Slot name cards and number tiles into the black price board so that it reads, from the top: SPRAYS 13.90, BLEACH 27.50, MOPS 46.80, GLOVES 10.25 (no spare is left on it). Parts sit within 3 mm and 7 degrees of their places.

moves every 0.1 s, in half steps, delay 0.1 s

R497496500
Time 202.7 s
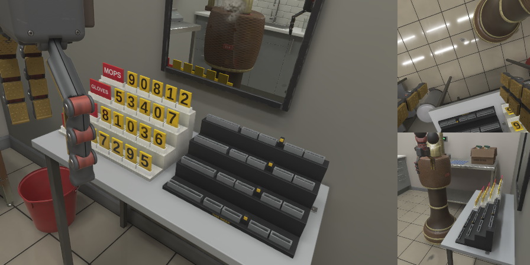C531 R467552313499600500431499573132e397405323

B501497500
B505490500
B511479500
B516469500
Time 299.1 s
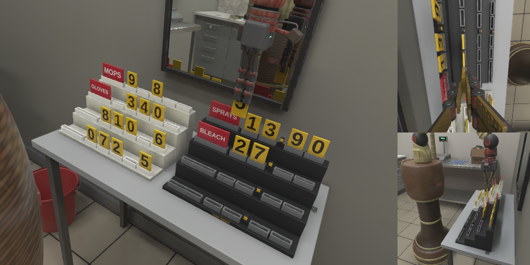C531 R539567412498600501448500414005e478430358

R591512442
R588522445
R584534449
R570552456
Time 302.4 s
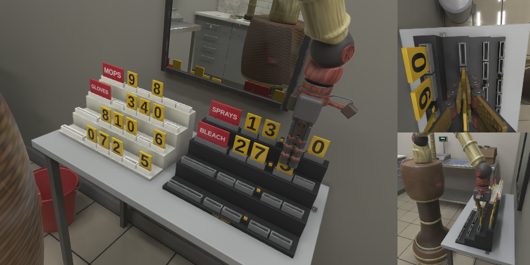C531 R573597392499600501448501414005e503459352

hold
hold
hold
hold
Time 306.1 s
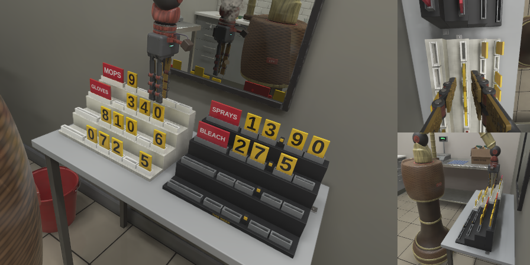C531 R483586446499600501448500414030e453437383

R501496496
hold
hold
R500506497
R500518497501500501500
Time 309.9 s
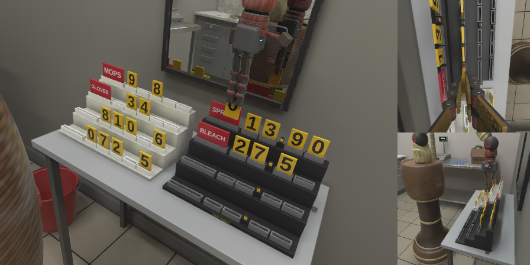C531 R538569413498600501448500414005e478431359

R592486440
R591486442
R592488443
R591492442
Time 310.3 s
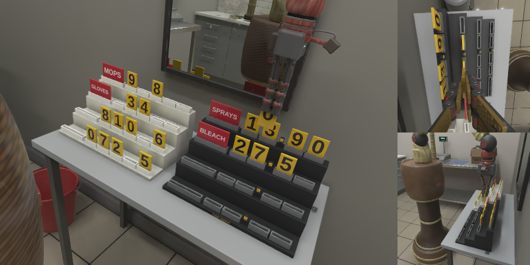C531 R556568402498600501449500414005e488435353

R587504446
R577522451
R560548460
R543570474
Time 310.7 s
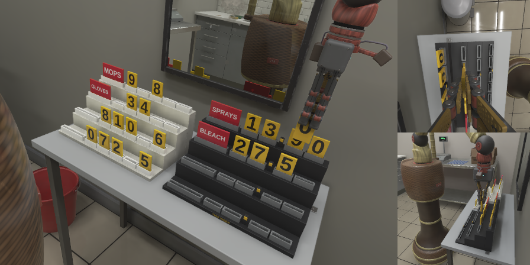C531 R578569389498600501449500414005e499443347

R525574485
R510566492
R500548497
R496530499500500497500
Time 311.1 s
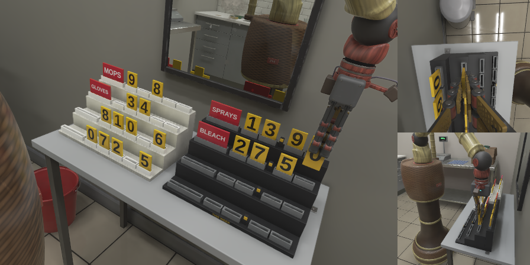C531 R585583385498600501449500414005e506456346

R496512499
hold
R497498500
hold
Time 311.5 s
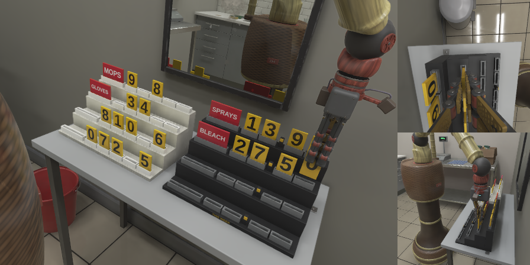C531 R585589384499600501449500414005e507459347

hold
hold
R496494502
R494494503
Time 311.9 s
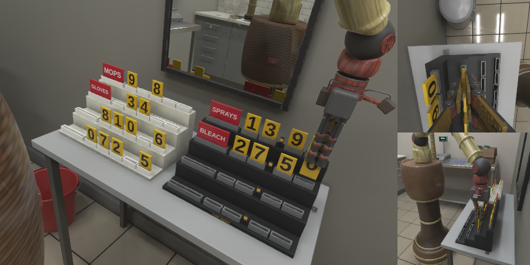C531 R585590385499600501449500414005e507459347

R493494502
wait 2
R497496500
hold
R497502500
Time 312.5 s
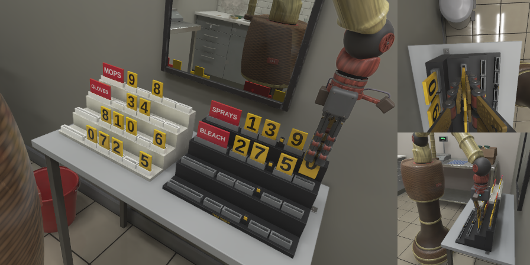C531 R585589385499600501449500414005e507459347

R497510500
R496516499
R496516499
R496516499
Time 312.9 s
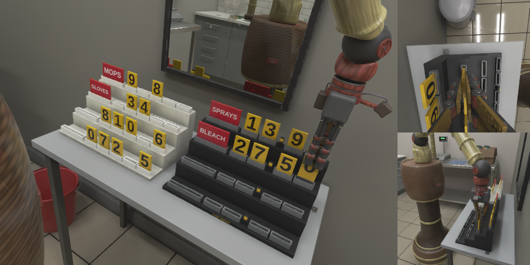C531 R585592385499600501449500414005e507461347

R497518500
R497516500
R497510500
R496504499
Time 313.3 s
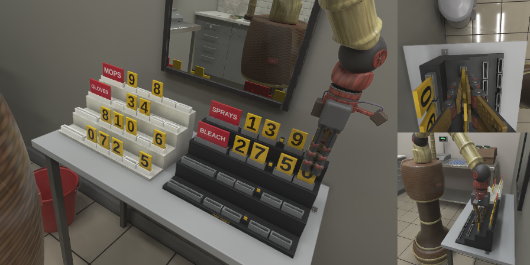C531 R585597385499600501449500414005e508464348

hold
hold
hold
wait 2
R497496500500500500510
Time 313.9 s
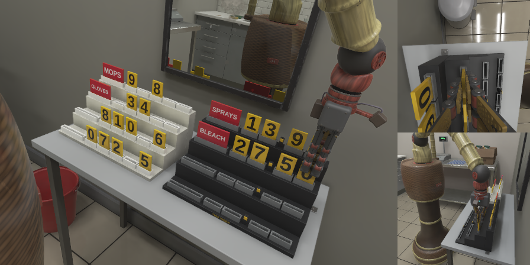C531 R585597385499600501449500414005e508465348

R497496500500500500508
hold
hold
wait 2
R497492500500500500516
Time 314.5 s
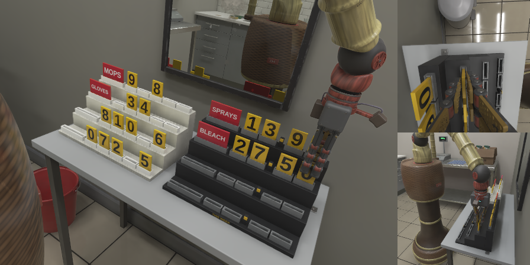C531 R585598385499600501448500414013e508465348

R497482500
R492466503
R478446512
R462432524
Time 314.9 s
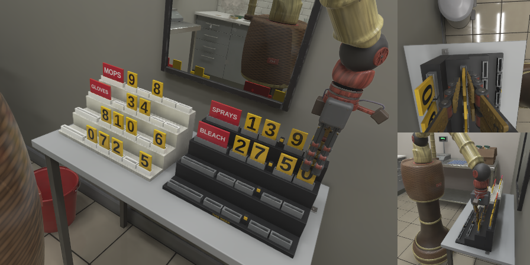C531 R584595385499600501448500414015e508462348

R440434540
R423444552500500500500
R416456559
R415464561
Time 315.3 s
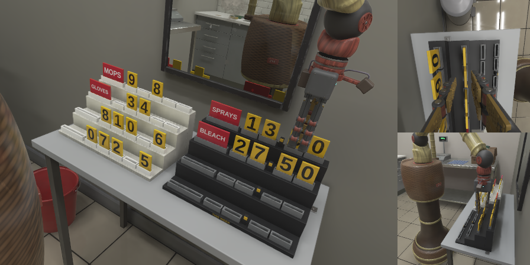C531 R573582393499600501448501414030e499448351

R412472561
R412474561
R409480561
R411482562
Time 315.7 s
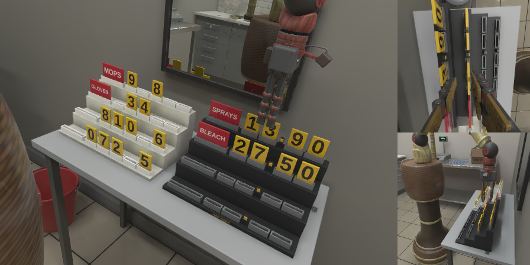C531 R554576407500600501448501414030e488439357

R411484562
R412486561
R411486559
R411486559
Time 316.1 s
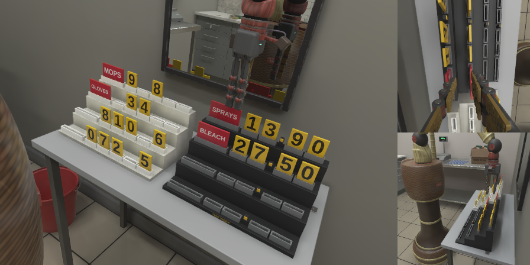C531 R537573419500600501448501414029e477434364

R412484561
R412486561
R414488559
R414486559
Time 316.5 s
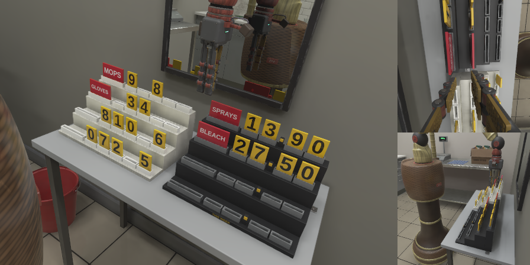C531 R516570435500600501448500414030e467431371

R414486559
R412486561
R412486561
R414484559
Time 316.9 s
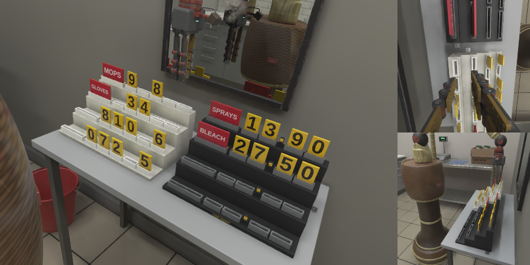C531 R496568449500600500448500414030e456431378

R412486558
R412488558
R412488561
R412488561
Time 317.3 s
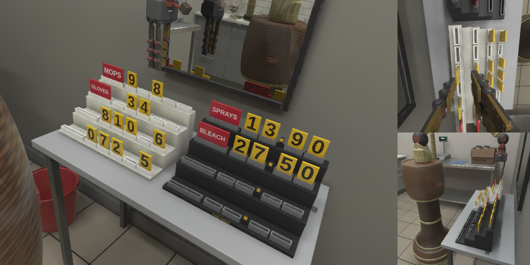C531 R477566463500600500448500414030e446432384

R412490558
R412494558
R414498559
R415504558
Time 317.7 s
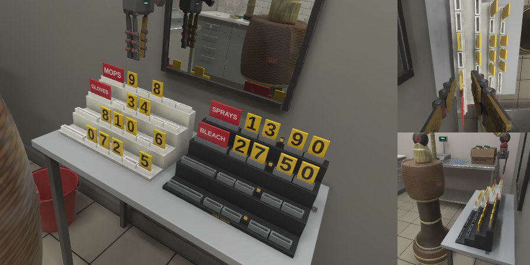C531 R458565477500600500448500414030e437435391

R418512555
R429520549
R448530534
R467530521
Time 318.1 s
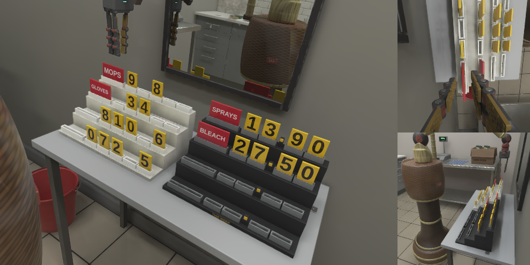C531 R442567489500600500448500414030e428444399

R485524508
R494514500
R500504497
hold
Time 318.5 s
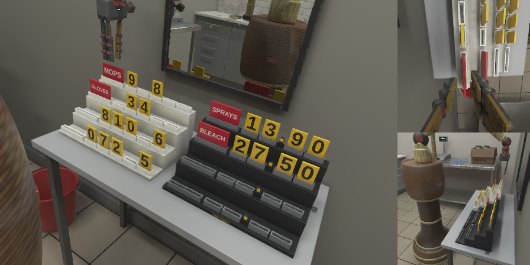C531 R436574493500600500448500414030e426449402

hold
hold
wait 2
R503496494
R502496491
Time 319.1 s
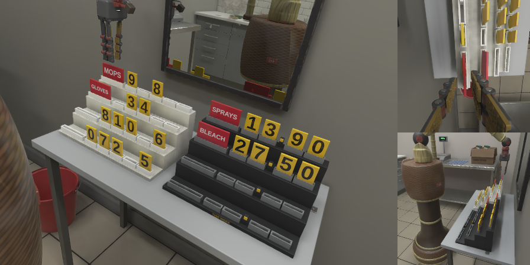C531 R436575493499600501448500414029e426450402

hold
hold
R500496497
hold
R500504497
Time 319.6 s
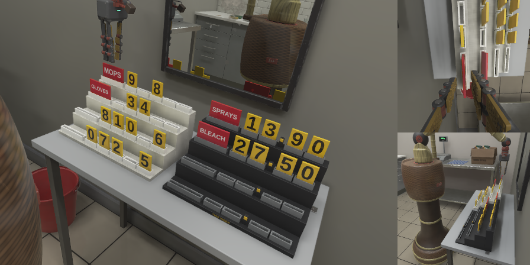C531 R436575493499600501448500414030e426449402

R500516497
R500532494
R500542497500500500488
R500536497
